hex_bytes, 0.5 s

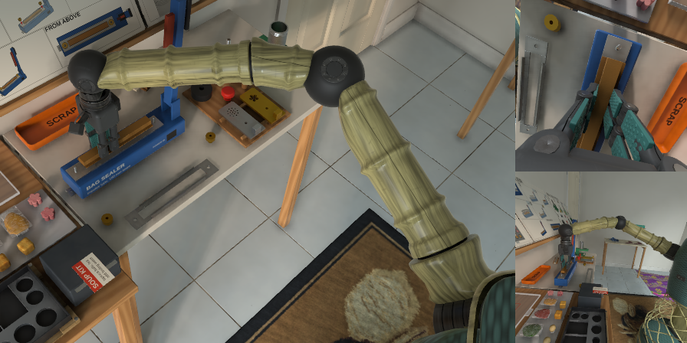R -248 1072 835, 0 100 1, -72 0 70, 21. Base. Camera 1172, 8 81 59, 99 -10 0

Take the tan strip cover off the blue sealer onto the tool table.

97A5F0829800800800DBA800800800
